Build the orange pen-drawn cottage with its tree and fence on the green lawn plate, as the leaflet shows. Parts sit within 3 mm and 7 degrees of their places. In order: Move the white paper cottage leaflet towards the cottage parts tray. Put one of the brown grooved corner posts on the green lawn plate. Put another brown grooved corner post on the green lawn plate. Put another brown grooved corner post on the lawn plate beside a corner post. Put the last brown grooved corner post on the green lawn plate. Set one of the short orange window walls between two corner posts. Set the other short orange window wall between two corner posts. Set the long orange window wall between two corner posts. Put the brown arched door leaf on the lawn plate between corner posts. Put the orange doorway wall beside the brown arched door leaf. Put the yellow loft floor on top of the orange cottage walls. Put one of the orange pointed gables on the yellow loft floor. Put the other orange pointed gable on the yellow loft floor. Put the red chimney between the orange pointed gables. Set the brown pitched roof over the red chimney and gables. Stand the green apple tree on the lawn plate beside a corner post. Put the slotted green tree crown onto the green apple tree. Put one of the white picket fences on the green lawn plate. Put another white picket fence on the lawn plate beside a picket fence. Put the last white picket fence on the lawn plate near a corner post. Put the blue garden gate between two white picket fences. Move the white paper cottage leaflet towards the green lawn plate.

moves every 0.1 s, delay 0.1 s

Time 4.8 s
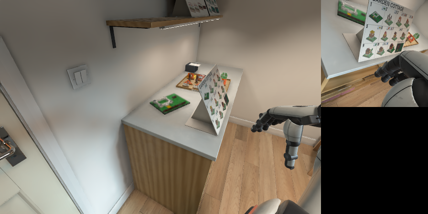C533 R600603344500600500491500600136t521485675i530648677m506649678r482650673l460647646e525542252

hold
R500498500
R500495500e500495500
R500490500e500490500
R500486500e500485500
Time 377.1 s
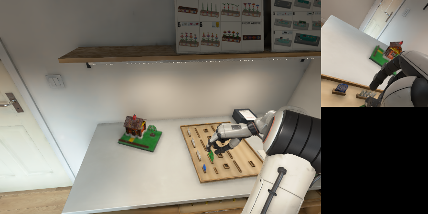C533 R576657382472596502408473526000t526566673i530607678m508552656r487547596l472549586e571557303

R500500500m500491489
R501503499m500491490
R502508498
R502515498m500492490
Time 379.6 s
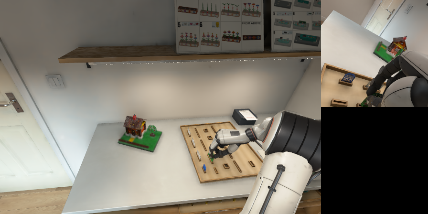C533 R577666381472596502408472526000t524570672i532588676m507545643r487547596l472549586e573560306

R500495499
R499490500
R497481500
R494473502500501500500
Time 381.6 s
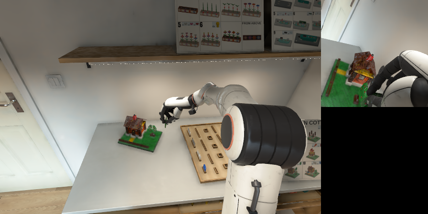C533 R511634415478597507421478558000t524571672i532588676m508545643r487547596l472549586e543548298

R465489518502504500500
R473491514501503500500
R482494509
R489495505502502501500
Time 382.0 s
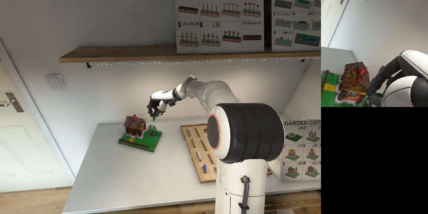C533 R494630424480598508425480563000t524571672i532588676m508545643r487547596l472549586e538549301

R495497502
hold
hold
hold
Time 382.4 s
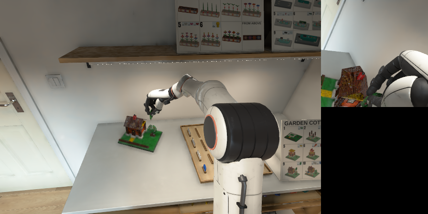C533 R492629425479597509426478564000t524571672i532588676m508545643r487547596l472549586e538549301

hold
R501499499
R502499499
R502499499
R502499499
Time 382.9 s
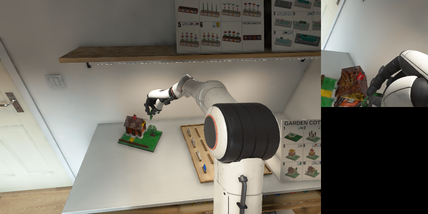C533 R492629425479597510426478564000t524571672i532588676m508545643r487547596l472549586e538549301

hold
hold
hold
R501502499
R501506499500499500500
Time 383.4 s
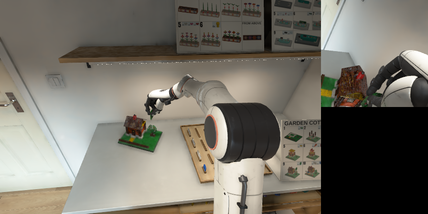C533 R492629425479597510426478564000t524571672i532588676m508545643r487547596l472549586e538549301

R501513499500498500500
R501518499500498500500
R501520499
R501519499
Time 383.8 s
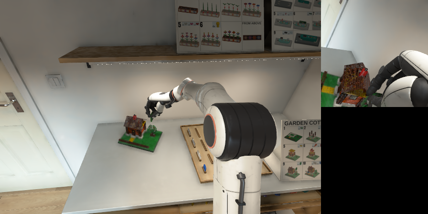C533 R492634425479597509425478562000t524571672i532588676m508545643r487547596l472549586e538550303

R501514499
R501508499
R500503498
R500501499
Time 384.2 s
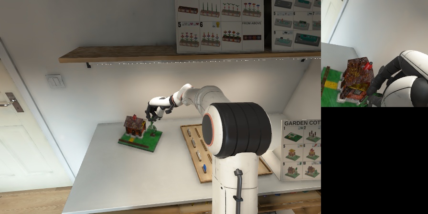C533 R493641425479597509425478562000t524571672i532588676m508545643r487547596l472549586e538551305

hold
R501499499
hold
R500499499
R500501500
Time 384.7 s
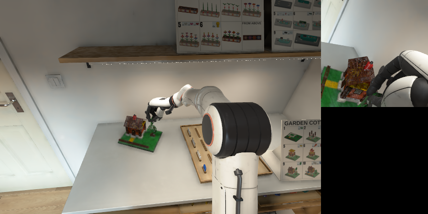C533 R493641425479597509425478562000t524571672i532588676m508545643r487547596l472549586e538551305

hold
R500501499
hold
R501501499
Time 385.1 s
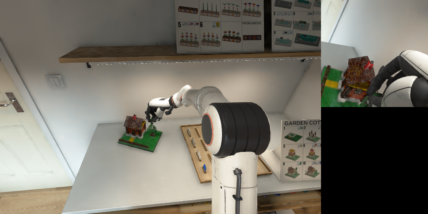C533 R492642425479597509425478562000t524571672i532588676m508545643r487547596l472549586e538552305

R501501499
R501501499
R500502499
R501503499
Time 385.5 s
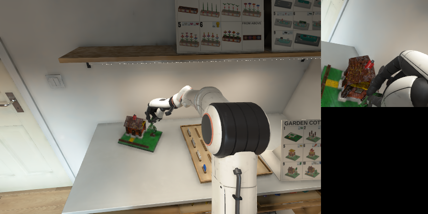C533 R492643425479597509425478562000t524571672i532588676m508545643r487547596l472549586e538552306

R501504499
R501504499
R500504499
R500504498
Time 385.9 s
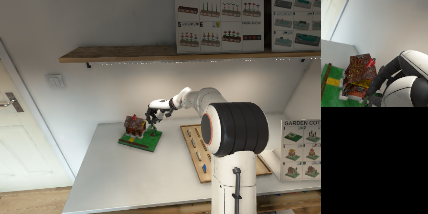C533 R492645425479597509425478562000t524571672i532588676m508545643r487547596l472549586e538552306

R500504498
R500504499
R500504499
R501504498
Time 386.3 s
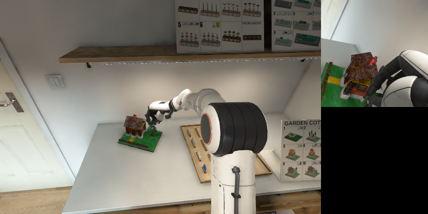C533 R492648425479597509425478562000t524571672i532588676m508545643r487547596l472549586e538552307

R501503499
R501502500
R501502500
R501502500
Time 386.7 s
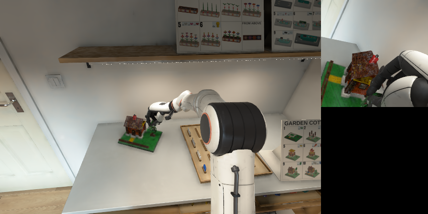C533 R492649425479597509425478562000t524571672i532588676m508545643r487547596l472549586e538553308

hold
R500500500
R500500500
R501501500
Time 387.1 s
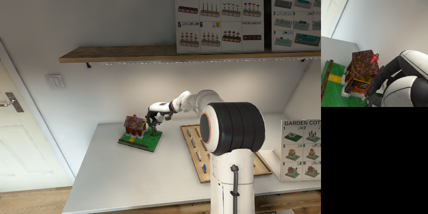C533 R492650425479597509425478562000t524571672i532588676m508545643r487547596l472549586e538553308

R501501500
hold
R500502499
R500503498
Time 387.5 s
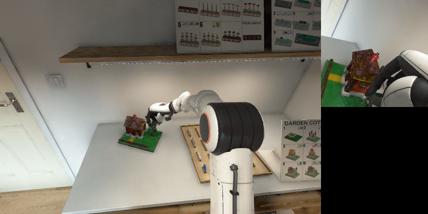C533 R492651425479597509425478562000t524571672i532588676m508545643r487547596l472549586e538553309

R500504498
R500504498
R501504499
R501504499
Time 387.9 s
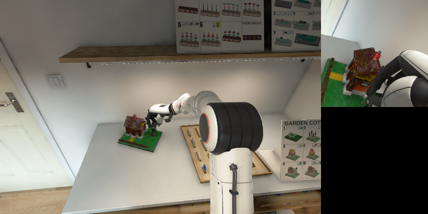C533 R492653425479597509425478562000t524571672i532588676m508545643r487547596l472549586e538554309

R501504499
R500504499
R500504500
R501504499
